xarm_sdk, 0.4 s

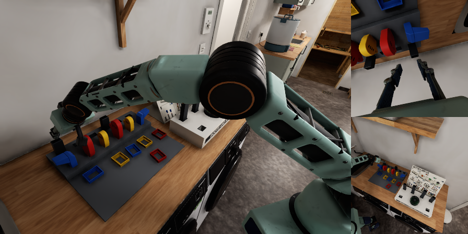R 521 647 162, 55 40 -73, -59 81 0, 52. Base. Camera -52 450 604, 76 -29 -58, -29 -95 9
arm.set_servo_cartesian([520.9, 647.0, 161.9, 180.0, 42.7, -144.1])
arm.set_gripper_position(319)
base.move(0.0, 0.0, 0.0)

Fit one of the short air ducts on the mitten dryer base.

arm.set_servo_cartesian([525.5, 683.4, 133.2, 180.0, 48.1, -144.0])
base.move(-0.1, -0.1, 0.0)
